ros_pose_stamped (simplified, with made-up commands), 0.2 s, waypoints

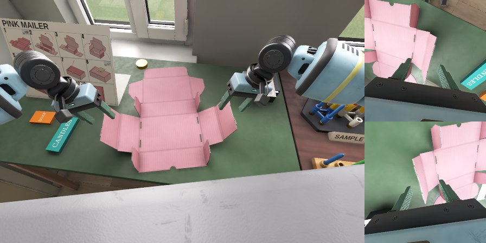R 493 -208 138, 0 29 -96, -1 96 29, 68. L 494 218 139, 1 -29 -96, 3 96 -29, 68. Base. Head -6 58. Camera 159 -7 605, 53 -6 -84, -10 -99 0
right_pose: {position: {x: 0.4933, y: -0.2081, z: 0.1382}, orientation: {x: -0.006, y: 0.990, z: 0.144, w: 0.003}}
right_gripper: {position: 0.0685}
left_pose: {position: {x: 0.4942, y: 0.2178, z: 0.1387}, orientation: {x: 0.012, y: 0.989, z: -0.145, w: 0.005}}
left_gripper: {position: 0.0681}
base: {forward: 0.0000, left: 0.0000, turn_left: 0.000}
head: {pan: -0.104, tilt: 1.007}

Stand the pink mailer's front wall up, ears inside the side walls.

right_pose: {position: {x: 0.4938, y: -0.1941, z: 0.1505}, orientation: {x: -0.059, y: 0.993, z: 0.100, w: 0.004}}
right_gripper: {position: 0.1005}
left_pose: {position: {x: 0.4911, y: 0.2060, z: 0.1510}, orientation: {x: 0.065, y: 0.993, z: -0.098, w: 0.006}}
left_gripper: {position: 0.1081}
base: {forward: -0.0001, left: 0.0002, turn_left: 0.000}
head: {pan: -0.100, tilt: 1.006}
